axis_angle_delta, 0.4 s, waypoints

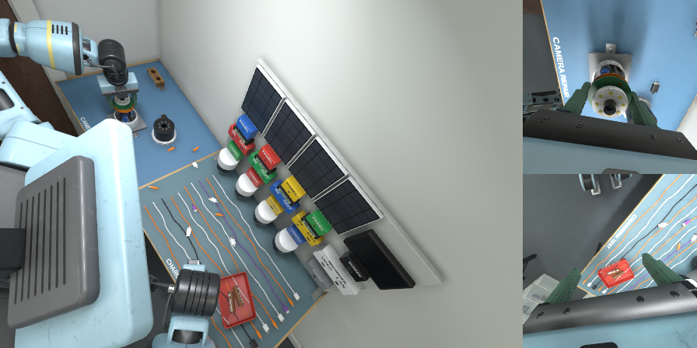R 430 -46 249, 0 0 -100, 0 100 0, 110. L 142 592 118, 1 1 -100, 90 45 1, 67. Base. Camera 385 -59 940, 29 45 -84, 95 -2 32

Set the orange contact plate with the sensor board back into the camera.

left position: 0.0 0.0 -0.6; rotation: 0.09 -0.06 0.99 0.5; gripper: 5.5
base: 0.0 0.0 0.0
